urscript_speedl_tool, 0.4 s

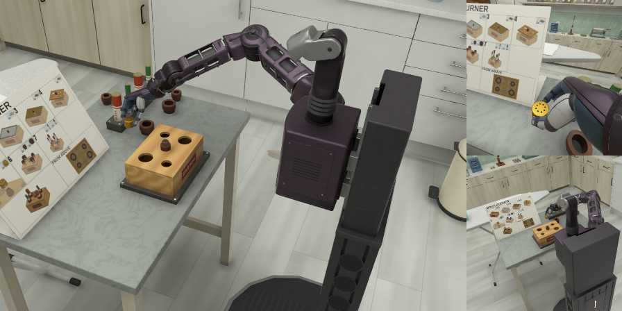R -278 896 1267, -25 81 -53, -91 -1 42, 15, tips 13 18 105, 12 55 106, 5 37 54, -8 33 49, -18 33 44. Base. Camera 996, 3 63 78, 100 -5 0

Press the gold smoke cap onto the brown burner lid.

speedl(in_tool([0.123, -0.163, -0.076, 0.00, 0.00, 0.00]), a=5)
rq_move(254)
set_thumb([0.000, 0.000, 0.000])
set_index([0.000, 0.000, 0.000])
set_middle([0.000, 0.003, -0.002])
set_ring([-0.002, 0.002, -0.003])
set_little([0.000, 0.003, -0.002])
set_base([0.000, 0.000, 0.000])
